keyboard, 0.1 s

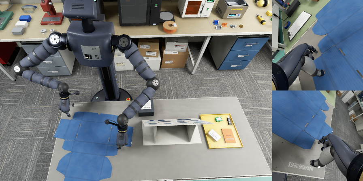R -511 1154 583, 1 99 14, -12 14 -98, 49, tips 15 3 124, 15 90 125, 6 44 75, -10 40 67, -22 39 60. L -109 1154 341, 2 99 14, 12 -14 98, 50, tips 15 -3 124, 15 -91 126, 6 -44 74, -10 -40 66, -21 -39 60. Base. Camera 1186, 0 83 56, 100 0 0

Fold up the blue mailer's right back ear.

R> d1 f6 s1 L> f6 w1 x1
